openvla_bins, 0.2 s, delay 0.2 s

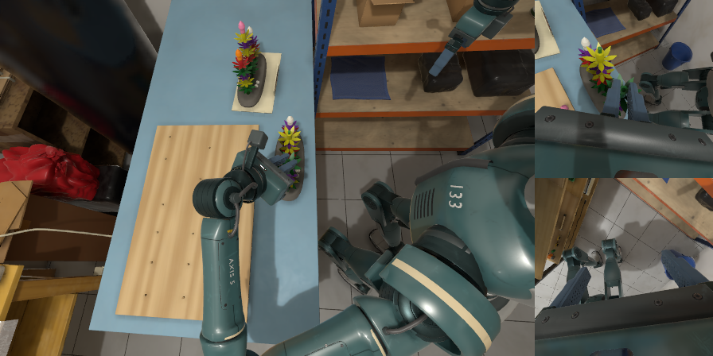R 443 -296 576, 8 33 94, 73 -66 17, 110. L 45 -36 528, 58 -32 74, 72 63 -29, 12. Base. Camera 681, -9 -33 -94

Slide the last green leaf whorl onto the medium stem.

128 128 128 128 128 128 255 129 131 138 128 128 128 0 128 128 128
